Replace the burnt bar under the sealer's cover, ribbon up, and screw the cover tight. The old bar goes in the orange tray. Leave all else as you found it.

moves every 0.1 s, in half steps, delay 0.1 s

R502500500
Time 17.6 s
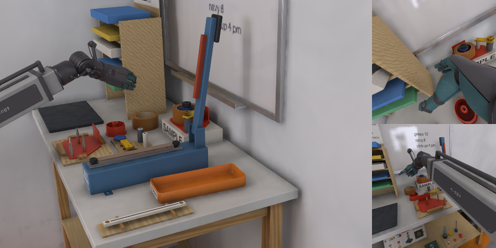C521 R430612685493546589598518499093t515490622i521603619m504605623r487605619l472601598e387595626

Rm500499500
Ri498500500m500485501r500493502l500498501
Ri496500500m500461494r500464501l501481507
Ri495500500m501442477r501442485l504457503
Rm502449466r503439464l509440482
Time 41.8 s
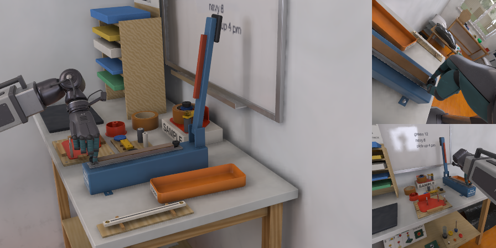C521 R424639562500600500541500409001t515533621i515564622m507533580r492530573l484530563e387597580

R500500502500498500500m500499496r500499496l501500497
R500500502500490500500m500499496r500499496l500500497
R502498502500484500500m500499496r500499496
R502494500500486500500m500499496r500499496l500500498
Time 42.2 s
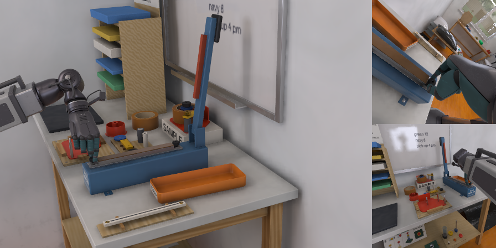C521 R424639563500600500546500411000t516533621i515565622m507532575r492529568l484530559e386597579

R500490500
R500500502500500500500m500500497r500500496l500501499
hold
R502502502
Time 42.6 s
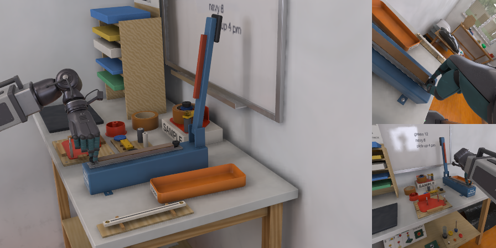C521 R424639562500600500548500412000t516533621i515565622m507532572r492528565l483531557e385597579

Rt499509497i501490498m500501498r500501498l501501500
hold
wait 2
R500500500500492500500
R500500500500484500500
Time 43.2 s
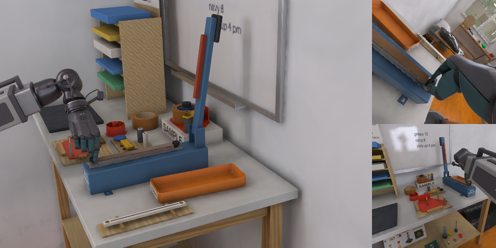C521 R424639562500600500550500413001t516533621i515565622m507532570r493529564l483531556e385597578

R502498500500484500500
R502494500
R500490502t499508498i501492499r499500498
R500488502t499510496i501491498
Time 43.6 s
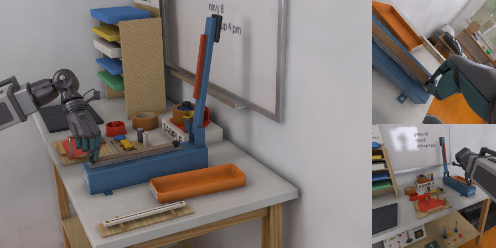C521 R424637562500600500556500417000t515537620i516561622m507532570r492529564l483531556e383596577

Rt499504498i501496499
Rt501504500i501497500m500500502r500501500l500500502
Rt501503501i500498500l500500503
Rt500493503i498510502m499503515r499502512l499501513
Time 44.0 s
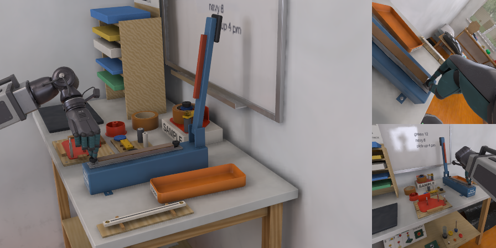C521 R424637562500600500556500417000t515541620i517556621m507532571r492529565l483531557e383595577

Rt500495502i499508501m499504516r499502513l499501513
Rt500499502i500503501
Ri500498500
Rt500491500i499503500
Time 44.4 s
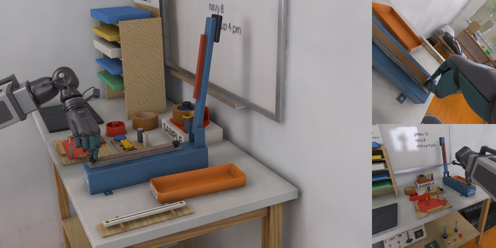C521 R424637563500600500556500417000t515538622i516562622m506536587r491531578l482532570e383595577

Rt500486500i499507501
Rt499485500
Rt500494500
hold
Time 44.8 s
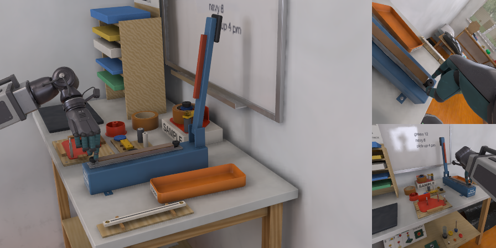C521 R424637562500600500556500417014t515524622i515569623m506536587r491532578l482532570e383595577

Rt500502500
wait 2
R502504502500510500500
R500508502500518500500
R500512500500522500500
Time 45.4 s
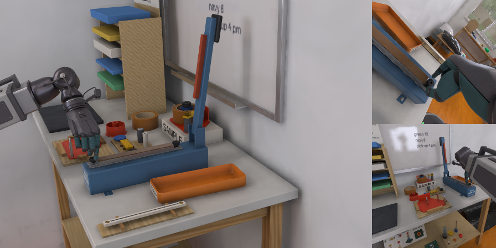C521 R424638563500600500549500413012t515526622i515569623m506536587r491532578l482532570e384596578

R498512498500522500500
R487506496500516500500
R475500493
R473498509
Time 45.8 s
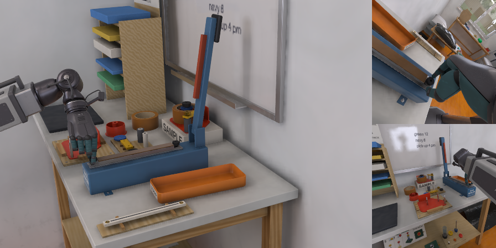C521 R420639561500600500540500409012t515526622i515569623m506536587r491532578l482532570e384597579

R483500528
R516500534
R545500523
R553500491i501495500
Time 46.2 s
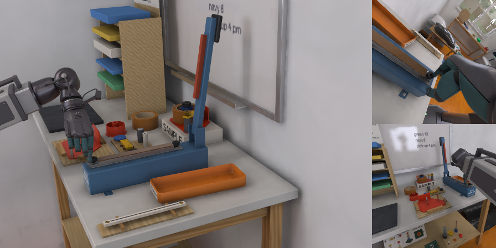C521 R424639566500600500540500408016t515526622i514576623m506537587r491532578l482532570e386596583

R539502459i502489500
R498500450
R462500468i500499500
R453500512
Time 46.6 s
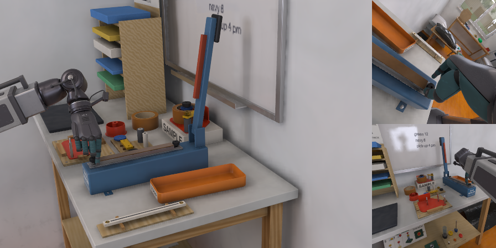C521 R422639559500600501540501409016t517522623i515568623m506537587r491532578l482532570e386596576

R466500549t495508498
R505500554t499503499i500501500
R540502531t500501500
R554502493
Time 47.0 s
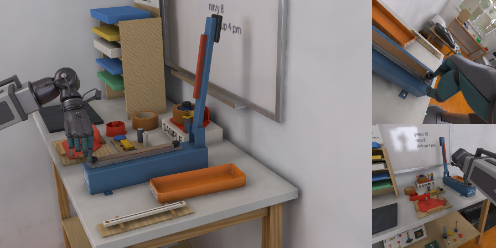C521 R422639565500600500540500408016t514527622i514578623m506537587r491532578l482532570e386597583

R541502461i502489499
R498500450
R464500466i500499500
R459500495
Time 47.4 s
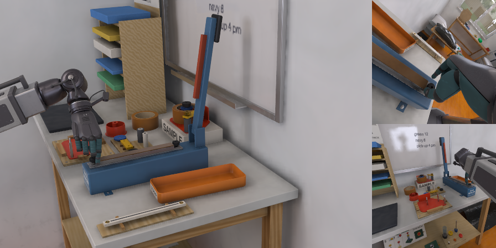C521 R424639559500600501541501409018t519519623i516567622m506537587r491532578l482532570e386596576

R476500517t494509498i499502500
R505502526t499504499
R525502521t500501500
R522502513t501499500
